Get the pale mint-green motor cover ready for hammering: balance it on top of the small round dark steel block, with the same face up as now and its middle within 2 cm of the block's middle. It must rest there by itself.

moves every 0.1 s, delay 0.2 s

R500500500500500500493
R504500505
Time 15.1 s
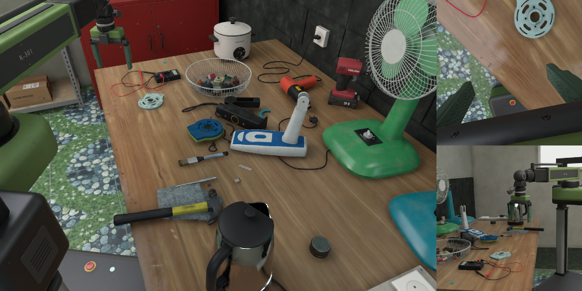C541 R396646535500600500599500489110e392579510

R511500513500501500500
R522500525500502500500
R531500536500503500500
R538500544500503500500
R541500547500503500500
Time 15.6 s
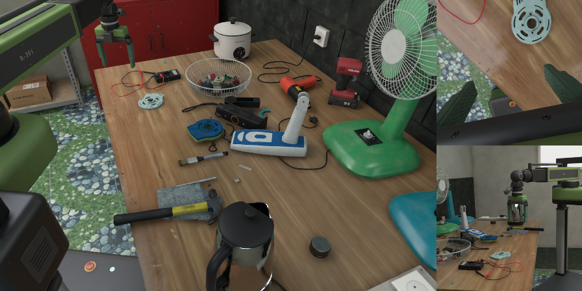C541 R404646544500600500599500487103e397579517

R542500548500504500500
R542500548
R536500542501503499500
R528500533501502499500
R518500520
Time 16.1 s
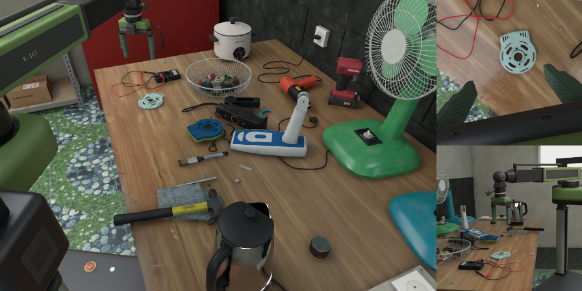C541 R419646562499600499598500483103e413579538

R509500510500501500500
R503500503
hold
hold
hold
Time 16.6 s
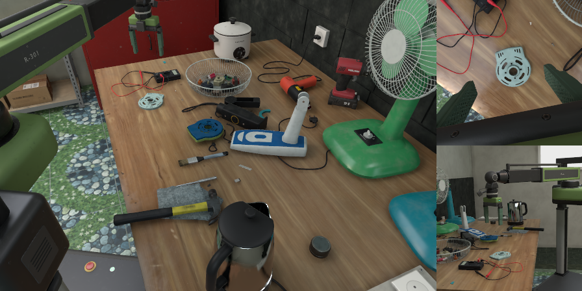C541 R424646567500600500598500481103e417579543

R500503500e499503499
R500509500e499509499
R500516500e499517499
R500524500e499522499
R500530500e499526499
R500536500e499528499
R500535500e499529499
